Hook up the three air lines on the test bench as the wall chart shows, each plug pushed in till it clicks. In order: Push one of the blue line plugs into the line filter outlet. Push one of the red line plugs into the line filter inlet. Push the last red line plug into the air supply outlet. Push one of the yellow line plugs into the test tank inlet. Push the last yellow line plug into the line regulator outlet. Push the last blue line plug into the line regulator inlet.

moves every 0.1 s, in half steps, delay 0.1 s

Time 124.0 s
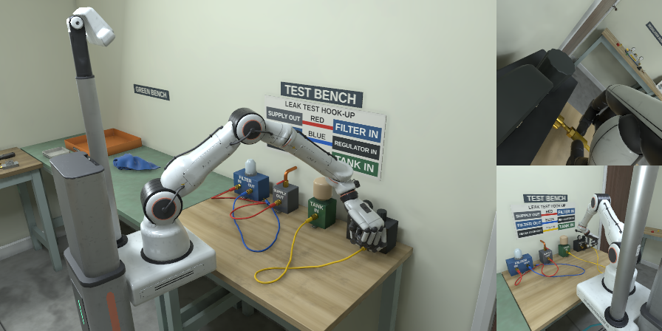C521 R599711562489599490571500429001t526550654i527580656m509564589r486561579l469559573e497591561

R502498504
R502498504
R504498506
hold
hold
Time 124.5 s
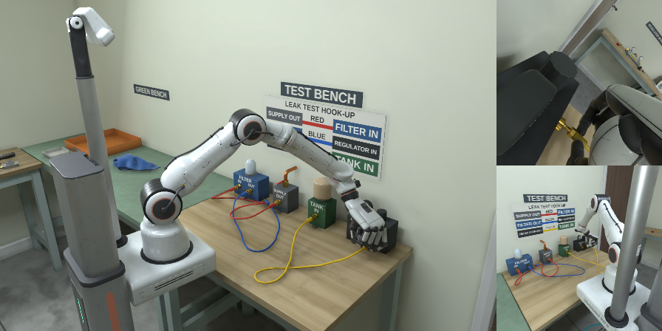C521 R600711563489599490571501429001t526550654i527580656m509564589r486561579l469559573e498592561

hold
R500496500
R496496496
R492496494
R490496494
hold
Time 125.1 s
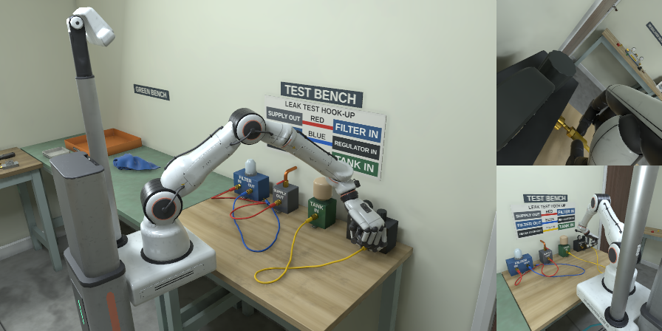C521 R599711562489599490571500430001t527550654i527580656m509564589r486561579l469559573e497590560

R498498498
hold
hold
R496496498502492498500
R496496498506484494500
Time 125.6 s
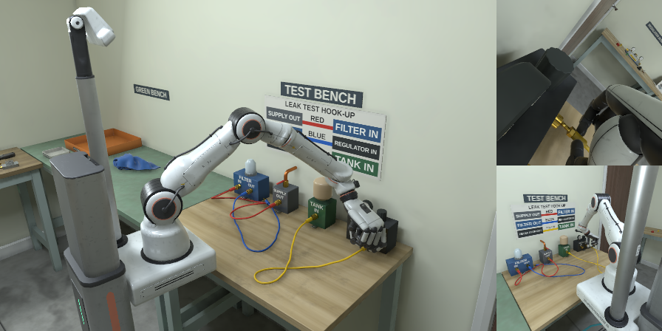C521 R599711562489599490571500429001t527550654i527580656m509564589r486561579l469559573e497590560

R496496498506484494500
R498496500504488496500
hold
R500496502502498498500
R500498502
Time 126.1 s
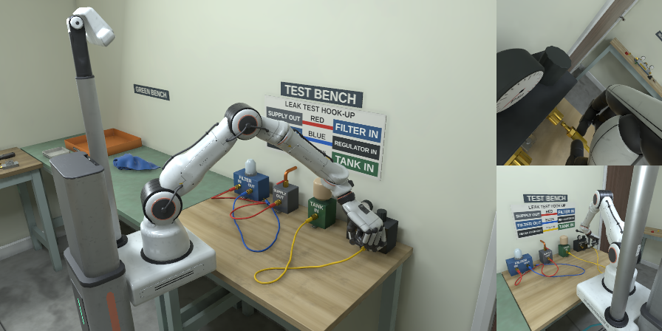C521 R599711562494600492578500438001t527550654i527580656m509564589r486561579l469559573e494586558

R502498502
R502498502
R502498504
R504498504t501515493
R504496504
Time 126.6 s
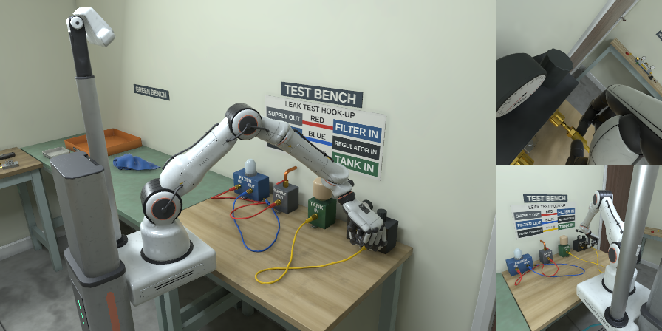C521 R600711563494600493578500438001t527550654i527580656m509564589r486561579l469559573e495586558

hold
hold
R498498500
hold
hold
R500498504
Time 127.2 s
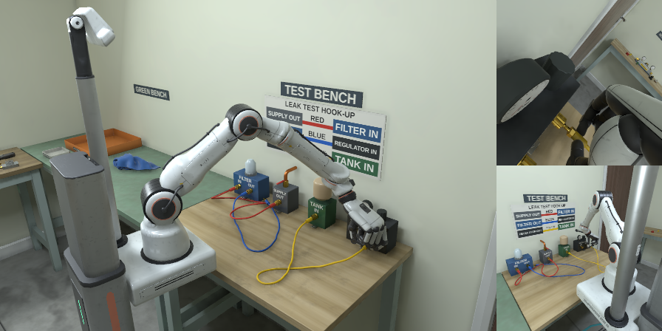C521 R600711563494600493578500438000t526550654i527580656m509564589r486561579l469559573e495587558

R502498506
R504498506
R504496504
R504498504
R504500506
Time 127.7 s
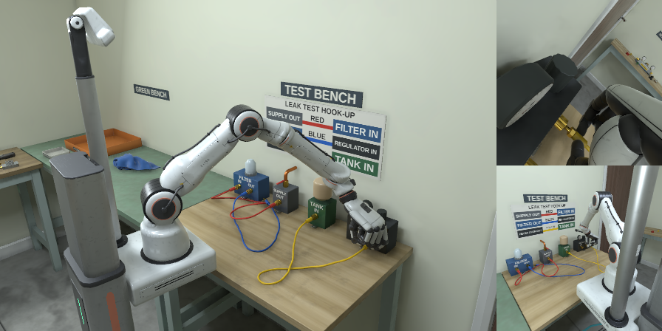C521 R601711564494600493578500438000t526550654i527580656m509564589r486561579l469559573e495588559

R504498506
hold
R502494506
hold
hold
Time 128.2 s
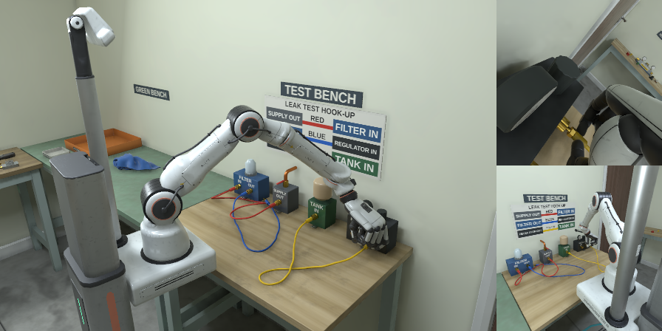C521 R602711565494600493578500438000t526550654i527580656m509564589r486561579l469559573e496588559

hold
R502496504
R506496508
R506494508
R506492508
R508494508
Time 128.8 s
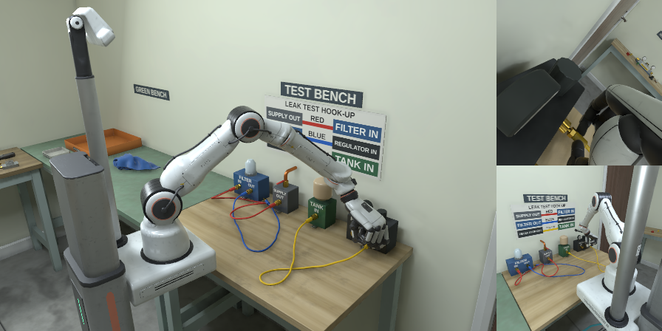C521 R603711565494600493578501438000t525550654i527580656m509564589r486561579l469559573e496589559

R508498508
R508498510
R506496514
R508494514
R510492512
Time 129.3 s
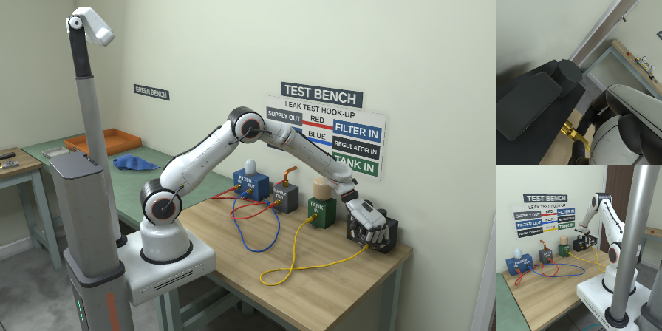C521 R603711566494600493578500437000t524551654i527580656m509564589r486561579l469559573e497589560

R510494510
R510498508
R506500508
R502498510
R500498506
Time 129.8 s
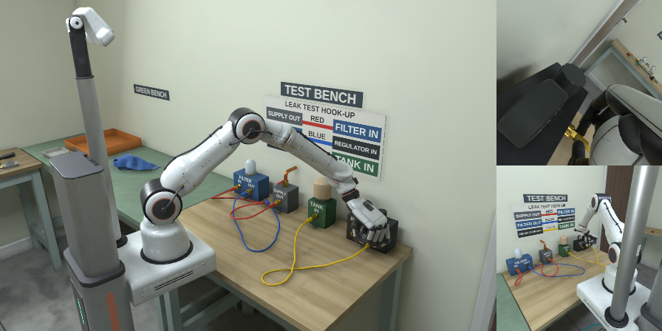C521 R604711567494600493578500438000t524551654i527580656m509564589r486561579l469559573e497590560

R498498500
R496498496
R494498496
R496498498
R498498502
